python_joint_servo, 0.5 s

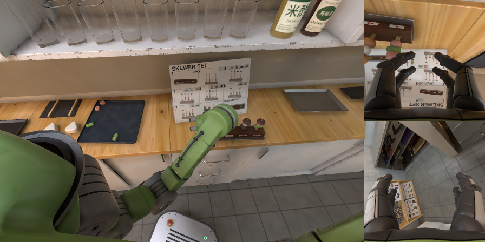R joints 47 -14 49 88 84 130 -15, 215 -616 101, -44 -61 -66, -1 74 -67, 126, tips 18 -74 147, 18 74 147, -18 74 147, -18 -74 147. L joints -33 -5 45 99 84 152 66, 505 72 138, 51 25 -82, -45 89 -1, 38, tips 19 27 147, 18 -27 147, -18 -27 147, -18 27 147. Torso joints 679. Base. Head 19 52. Camera 103 23 668, 58 20 -79, 33 -94 0
right.servo_j([0.825, -0.253, 0.857, 1.533, 1.465, 2.263, -0.256])
right.gripper.move(0.126)
right.move_thumb(0.018, -0.074, 0.147)
right.move_index(0.018, 0.074, 0.147)
right.move_middle(-0.018, 0.074, 0.147)
right.move_ring(-0.018, -0.074, 0.147)
left.servo_j([-0.568, -0.093, 0.784, 1.723, 1.463, 2.654, 1.147])
left.gripper.move(0.038)
left.move_thumb(0.019, 0.027, 0.147)
left.move_index(0.018, -0.027, 0.147)
left.move_middle(-0.018, -0.027, 0.147)
left.move_ring(-0.018, 0.027, 0.147)
torso.move(0.679)
base.move(0.000, 0.000, 0.000)
head.move(0.340, 0.912)

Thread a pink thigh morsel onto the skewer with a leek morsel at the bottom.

right.servo_j([0.826, -0.252, 0.856, 1.533, 1.467, 2.262, -0.256])
left.servo_j([-0.142, -0.080, 0.636, 1.884, 1.859, 2.439, 1.029])
left.move_index(0.018, -0.027, 0.146)
head.move(0.342, 0.912)
